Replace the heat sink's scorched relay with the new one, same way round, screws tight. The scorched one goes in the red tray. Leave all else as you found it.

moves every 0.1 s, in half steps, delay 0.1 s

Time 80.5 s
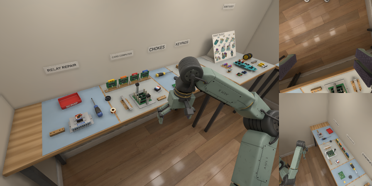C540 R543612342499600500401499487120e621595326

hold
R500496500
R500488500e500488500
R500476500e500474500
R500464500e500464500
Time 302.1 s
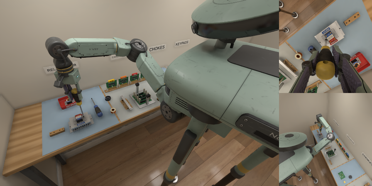C540 R424609372500600500402500520030e499567419

R499504499499612501500e500504503
R499504499499606501500e497506503
R499504499500566500500
hold
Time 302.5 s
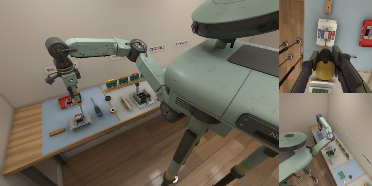C540 R424609372500600500444500583030e499567419

hold
R500504500499500501500
hold
R499504501500506500500
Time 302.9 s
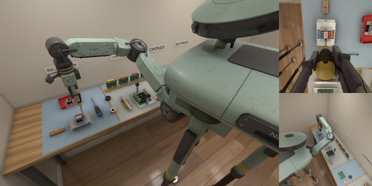C540 R424609372500600500448500585030e499567419

R497504500500538500500e499504501
R499504499499574501500e497510503
R499504499499590501500
R499504499499592501500e503498500
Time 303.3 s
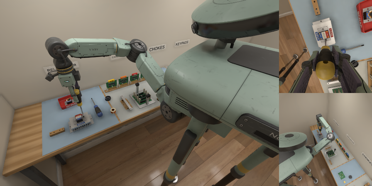C540 R424609372500600500482500598030e499567419

R499504499499592501500e497506503
R497504500500594500500e500500500
R497504500500594500500e497504500
R497504500500590503500
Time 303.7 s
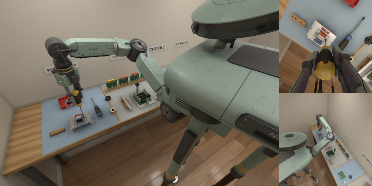C540 R424609372500600500548500588030e499566419

R497504500501558501500
R499504501500524500500
R499504501
hold
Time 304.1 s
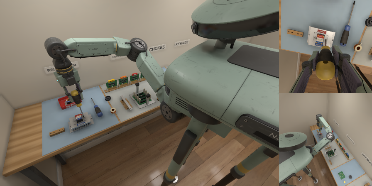C540 R424609371500600500573500568030e499565418

R499504501500510500500
R499504501500534500500e496514507
R499504501501554501500e493520507
R499504501501542501500
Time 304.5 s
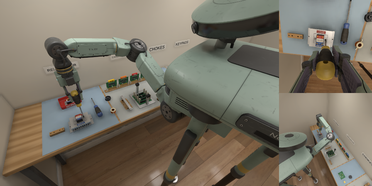C540 R424609371500600500582500557030e498566419

hold
hold
R499500501
R500492503
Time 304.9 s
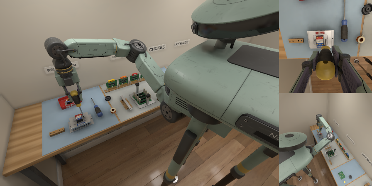C540 R424609371500600500588500547030e498568419

R504472510501502501500
R516452521501498501500
R536436543504488501500
R550452566506476503500
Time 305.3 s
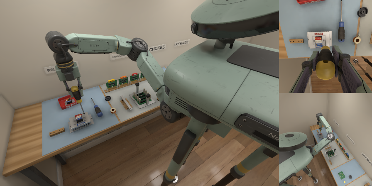C540 R426602375499600501587501549030e500566419

R559462583504470501500
R565464588506468500500e570510540
R567464588508468500500
R567464591508466500500
